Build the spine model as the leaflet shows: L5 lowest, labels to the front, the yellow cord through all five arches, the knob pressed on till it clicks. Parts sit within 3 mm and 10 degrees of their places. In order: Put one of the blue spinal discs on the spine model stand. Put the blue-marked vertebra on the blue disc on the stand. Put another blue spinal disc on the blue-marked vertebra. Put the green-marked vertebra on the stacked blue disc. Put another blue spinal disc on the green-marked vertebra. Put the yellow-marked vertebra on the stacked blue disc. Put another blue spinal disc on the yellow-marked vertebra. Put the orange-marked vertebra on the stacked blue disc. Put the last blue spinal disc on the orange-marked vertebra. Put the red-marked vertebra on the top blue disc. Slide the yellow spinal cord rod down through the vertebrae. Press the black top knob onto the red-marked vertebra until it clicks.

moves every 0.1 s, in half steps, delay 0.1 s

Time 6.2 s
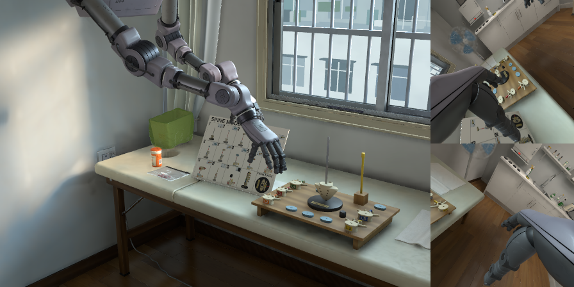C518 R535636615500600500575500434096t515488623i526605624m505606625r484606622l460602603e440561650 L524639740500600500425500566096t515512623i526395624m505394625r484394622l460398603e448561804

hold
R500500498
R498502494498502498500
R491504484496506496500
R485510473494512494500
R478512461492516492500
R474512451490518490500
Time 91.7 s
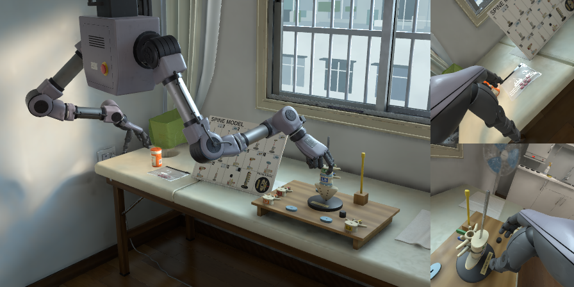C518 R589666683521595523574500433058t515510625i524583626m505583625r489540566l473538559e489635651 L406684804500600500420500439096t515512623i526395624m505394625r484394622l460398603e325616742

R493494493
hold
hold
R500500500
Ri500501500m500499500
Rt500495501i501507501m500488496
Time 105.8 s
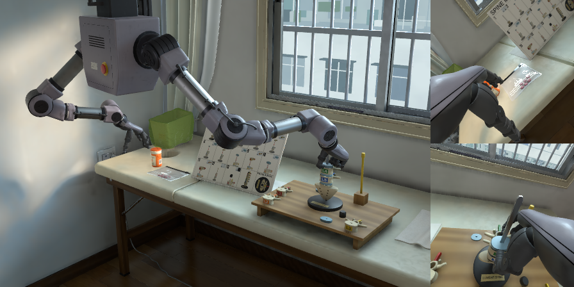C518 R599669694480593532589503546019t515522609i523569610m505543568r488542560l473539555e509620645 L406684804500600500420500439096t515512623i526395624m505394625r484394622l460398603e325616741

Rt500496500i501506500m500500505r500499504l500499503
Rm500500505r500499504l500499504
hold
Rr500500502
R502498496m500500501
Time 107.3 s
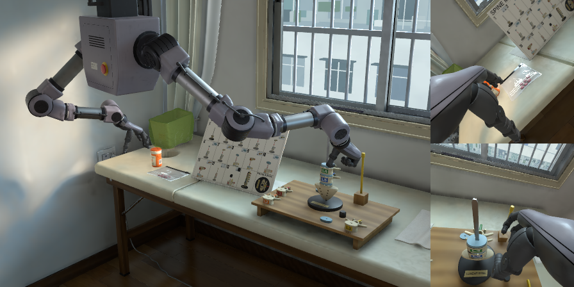C518 R607664682480593532589503546028t515517608i524576610m505543574r489540566l473538559e515612643 L406684804500600500420500439096t515512623i526395624m505394625r484394622l460398603e325616741

hold
hold
Rt500500501i500501502m500500501
Rt500496507i500507509m500501511
Rt500487514i501518515m500515535
Rt500476513i502523512m500537546
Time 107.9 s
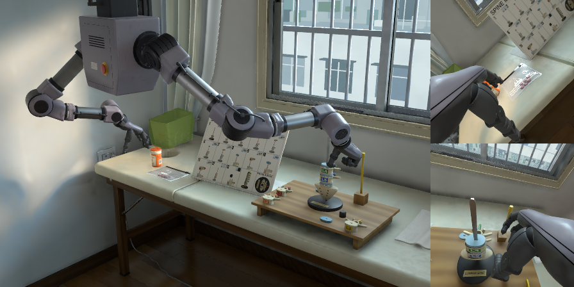C518 R607664682480593532589503546033t515514613i524581617m505543582r489540566l473538559e515612643 L406684804500600500420500439096t515512623i526395624m505394625r484394622l460398603e325616741

Rt500477506i502518504m500557535
Ri501507500m500546515
Rt500494499i500504499m500527502
hold
hold
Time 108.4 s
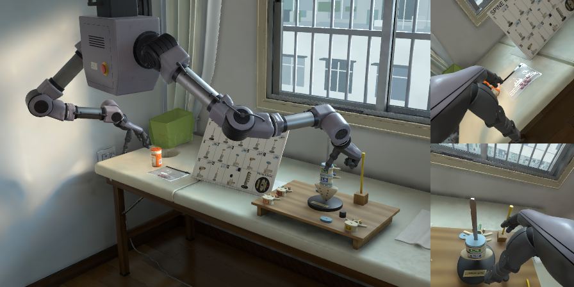C518 R607664682480593532589503546096t515488623i526605625m505604626r489540566l473538559e515612643 L406684804500600500420500439096t515512623i526395624m505394625r484394622l460398603e325616741

hold
R501510482500508500500t500507502i500499501m500499500
R499522464500516500500t500510502i500495501m500495500
R496528454498522500500t500512501i499492501m500492500
R498526456498528498500t500511500i499491500m500490500
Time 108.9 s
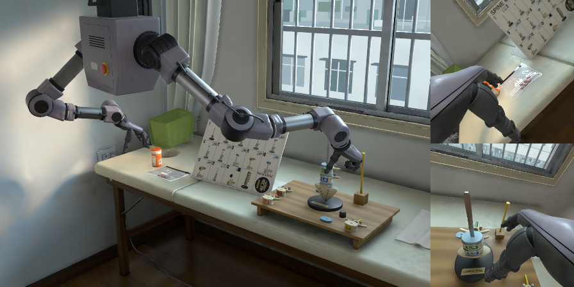C518 R607667677483593533592503539091t515496625i525601625m505603625r489540566l473538559e512613639 L406684804500600500420500439096t515512623i526395624m505394625r484394622l460398603e325616741

R499524458500534498500t500510500i499491500m500490500
R497522460500536498500t500504500i499491500m500490500
R497522462500536498500t500505500i500495500m500490500
R499520464500536498500i500496500m500495500
R499518466500536500500t500499500i500501500m500500499
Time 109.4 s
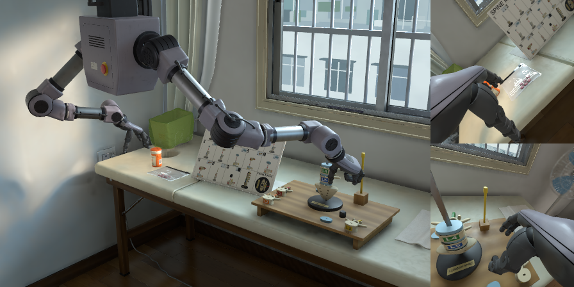C518 R607673666495593536600502508065t515507625i524588626m505587625r489540566l473538559e504615632 L406684804500600500420500439096t515512623i526395624m505394625r484394622l460398603e325616741

R497518466500536500500t500510499i500494500m500495499r500500499l500500499
R497518468500534498500t500500499i500499500m500498500r500499500l500500501
R497518468500534498500t500503500i500499500m500498501r500499500
R497518468500536498500t500496501i500499500m500501501l500500501
R497520468500536498500t500498500i500499500r500501500
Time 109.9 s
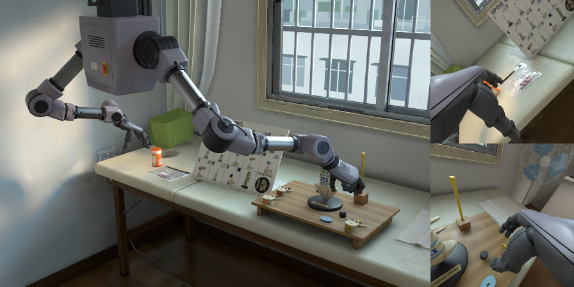C518 R607677658506593536598502479059t515511624i524586626m505584625r489540566l473537560e500618630 L406684804500600500420500439096t515512623i526395624m505394625r484394622l460398603e325616741

R498522470500536498500
R497522468500536498500
R499524468500536498500
R500528470498534500500
R498528472498532500500
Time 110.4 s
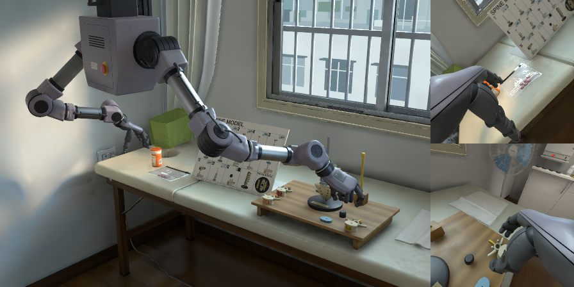C518 R607684648520593531583500445060t515509624i524585626m505584626r489540566l473538560e496623634 L406684804500600500420500439096t515512623i526395624m505394625r484394622l460398603e325616741

R498528476500528498500
R498528478500524498500
R499528484500518500500
R501522490500510500500
R502518494
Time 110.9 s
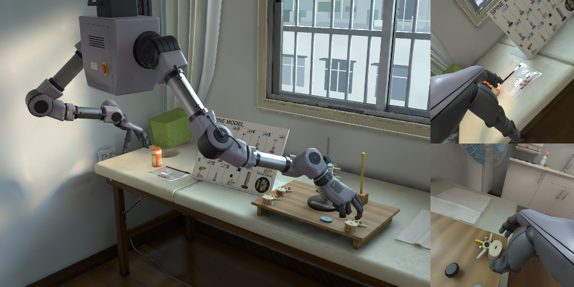C518 R607691642527593526569500428060t515509624i524585626m505584626r489540566l473538560e497626640 L406684804500600500421500439096t515512623i526395624m505394625r484394622l460398603e325616741

hold
R500502498
hold
hold
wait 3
R508506501
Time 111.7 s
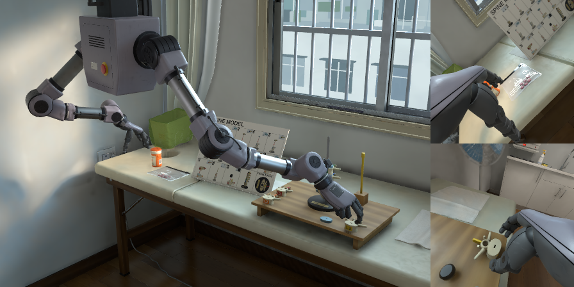C518 R607693642527593526569500428060t515509624i524585626m505584626r489540566l473538560e497626641 L406684804500600500420500439096t515512623i526395624m505394625r484394622l460398603e325616741

R516514505
R517522507
R510528503
R504528500
R502526500
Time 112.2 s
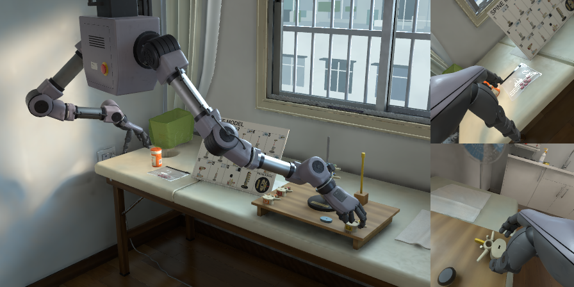C518 R610698642527593526569500428060t515509624i524585626m505584626r489540566l473538560e501627648 L406684804500600500420500439096t515512623i526395624m505394625r484394622l460398603e325616741

R500520500
R500512500
R500506500
hold
hold
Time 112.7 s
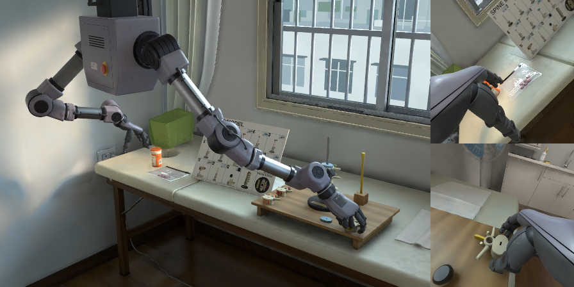C518 R610702642527593526569500428060t515509624i524585626m505584626r489540566l473538560e504627652 L406684804500600500420500439096t515512623i526395624m505394625r484394622l460398603e325616741

hold
Rt500504501i500497500m500496500
Rt500506501i500496500m500495500
Rt500505500i500496500m500495500
Rt500503500i500495500m500494500
Rt500503500i500495500m500494500
